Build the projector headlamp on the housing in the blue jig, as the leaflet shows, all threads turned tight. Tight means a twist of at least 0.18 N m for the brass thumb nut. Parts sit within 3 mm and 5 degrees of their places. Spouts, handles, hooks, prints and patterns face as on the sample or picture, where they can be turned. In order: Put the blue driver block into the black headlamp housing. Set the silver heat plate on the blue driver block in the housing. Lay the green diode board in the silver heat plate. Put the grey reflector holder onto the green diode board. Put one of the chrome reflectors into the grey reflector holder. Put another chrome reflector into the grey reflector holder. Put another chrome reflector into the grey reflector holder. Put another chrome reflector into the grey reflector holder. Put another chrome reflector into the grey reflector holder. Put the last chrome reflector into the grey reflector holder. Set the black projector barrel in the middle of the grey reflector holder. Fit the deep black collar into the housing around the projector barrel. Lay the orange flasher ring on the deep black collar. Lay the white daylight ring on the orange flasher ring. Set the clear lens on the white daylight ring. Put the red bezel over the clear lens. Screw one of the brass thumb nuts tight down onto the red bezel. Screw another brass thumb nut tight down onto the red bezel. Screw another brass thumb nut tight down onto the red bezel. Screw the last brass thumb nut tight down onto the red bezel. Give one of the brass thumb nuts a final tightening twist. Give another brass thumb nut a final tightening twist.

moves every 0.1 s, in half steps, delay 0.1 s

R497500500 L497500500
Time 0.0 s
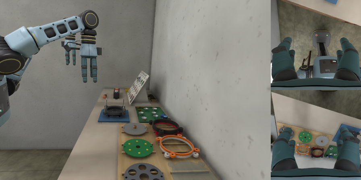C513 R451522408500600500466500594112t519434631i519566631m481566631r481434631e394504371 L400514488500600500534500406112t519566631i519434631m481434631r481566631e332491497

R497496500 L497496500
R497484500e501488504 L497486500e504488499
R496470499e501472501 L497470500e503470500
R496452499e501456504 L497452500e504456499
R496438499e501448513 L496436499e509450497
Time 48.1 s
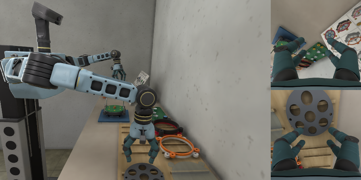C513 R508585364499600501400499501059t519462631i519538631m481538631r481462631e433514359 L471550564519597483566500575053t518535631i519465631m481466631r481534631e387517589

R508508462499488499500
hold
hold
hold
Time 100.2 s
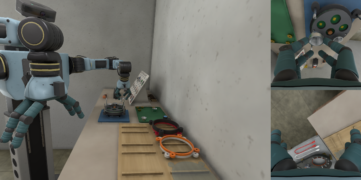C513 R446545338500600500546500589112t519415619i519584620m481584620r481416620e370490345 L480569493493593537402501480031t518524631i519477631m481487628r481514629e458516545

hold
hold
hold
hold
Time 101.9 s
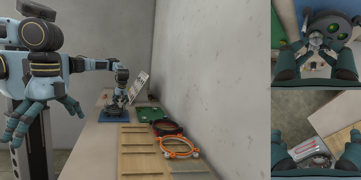C513 R447545338500600500546500589112t519415619i519584620m481584620r481416620e370490345 L478579492492593537402500480031t518524631i519477631m481487628r481514629e458518544

L497518500t500498500i500503499
Lt500501500i500499500m500499500r500501500
Lt500503500i500497500m500497500r500503500
Lt500506500i500494500m500494500r500506500
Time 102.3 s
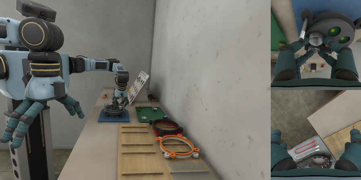C513 R447545338500600500546500589112t519415619i519584620m481584620r481416620e370490345 L478581492492593537402500480032t518525631i519476631m481486628r481515629e459519544

L499500501i500492500m500487502r500513502
Lt500504500i500494500m500487502r500513502
Lt500503500i500497500m500489502
Lt501503500m500493501r500506501
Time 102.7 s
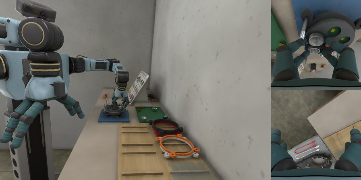C513 R447545338500600500546500589112t519415619i519584620m481584620r481416620e370490345 L478581492492593537402500480044t518529631i519470631m481475630r481526630e459519544

Lm500496501
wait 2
Lr500501500
L497492500
L497474500
L501450499t500500501
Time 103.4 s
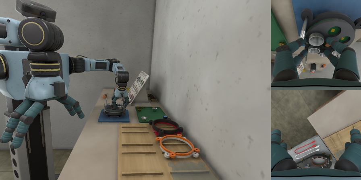C513 R447545338500600500546500589112t519415619i519584620m481584620r481416620e370490345 L478581492492593537402500480046t519532631i519469631m481470631r481530631e458519544

L513422496500494500500t499499500
L530410491500488500500
L561426483500476500500
L589454474501464499500
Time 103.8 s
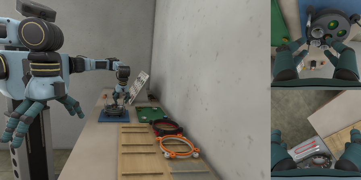C513 R446545338500600500546500589112t519415619i519584620m481584620r481416620e370490345 L480571492491593536403500477046t518531631i519469631m481470631r481530631e459517544

L608484471501456499500e542488431
L615510469501454499500e544494421
L615542469501456499500e541504416
L608570471500458497500e540514409
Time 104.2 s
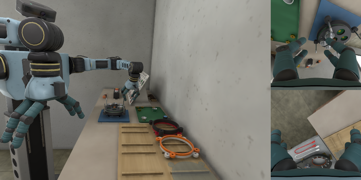C513 R447545338500600500546500589112t519415619i519584620m481584620r481416620e370490345 L495566488483593534410499457045t518531631i519469631m481470631r481530631e465515535

L594592476500464497500
L577598481500470497500
L557588487500478497500
L538568491500484494500
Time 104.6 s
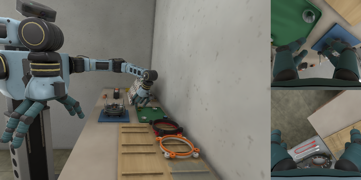C513 R447545338500600500546500589112t519415619i519584620m481584620r481416620e369490344 L512580483475592530422498438045t518531631i519469631m481470631r481530631e471519518

L523542495
hold
L503508500500498497500
hold
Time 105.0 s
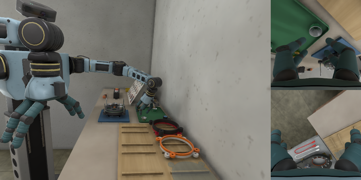C513 R447545338500600500546500589112t519415619i519584620m481584620r481416620e369490344 L517587482475593528425500434045t518531631i519469631m481470631r481530631e472522515

L497500500
hold
L497502500
L497518500
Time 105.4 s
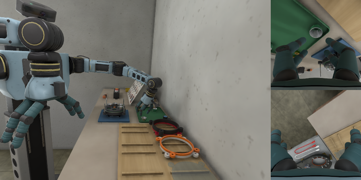C513 R447545338500600500546500589112t519415619i519584620m481584620r481416620e369490344 L517587482475593528426500433045t518531631i519469631m481470631r481530631e472522514

L496532501
L496542501
L497538500
L497526500
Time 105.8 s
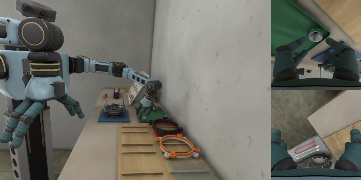C513 R447545338500600500546500589112t519415619i519584620m481584620r481416620e369490344 L517593482475593528426500433045t518531631i519469631m481470631r481530631e472524513

hold
hold
Lt500492500i500508500m500508500r500492500
Lt500498500i500503500m500503500r500497500
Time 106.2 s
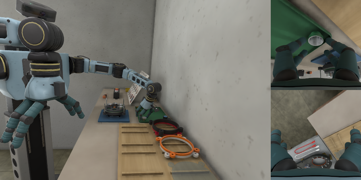C513 R447545338500600500546500589112t519415619i519584620m481584620r481416620e369490344 L517595482475593528426500433043t518529631i519470631m481471631r481529631e472525513

Lm500501500r500499500
Lt500495500i500505500m500505500r500495500
Lt500495500m500505500r500495500
Li500505500
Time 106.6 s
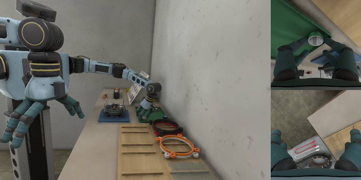C513 R447545338500600500546500589112t519415619i519584620m481584620r481416620e369490344 L517595482475593528426500433033t518524631i519475631m481476631r481524631e472525513

Lt501500500i500501500m500502500r500498500
Lt500496499i500506498m500504499r500496499
Lt500493498i500511496m500509497r500491497
Li500511497
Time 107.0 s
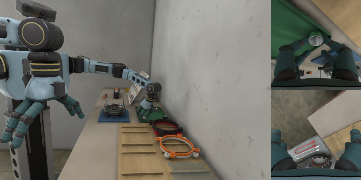C513 R447545338500600500546500589112t519415619i519584620m481584620r481416620e369490344 L517595482475593528426500433031t518524631i519476631m481479631r481521631e472525513

L497494500t500492498i500511497m500507498r500493498
L497480500
L496460501
L491434503500502500500
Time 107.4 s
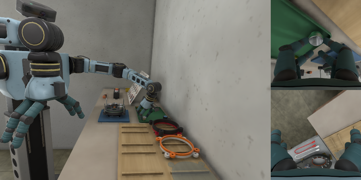C513 R447545338500600500546500589112t519415619i519584620m481584620r481416620e369490344 L517594482475593528426500433030t518523631i519477631m481487628r481513628e472524513

L480410505500504500500
L460390508500510500500
L438382510500516500500
L414384514499522501500
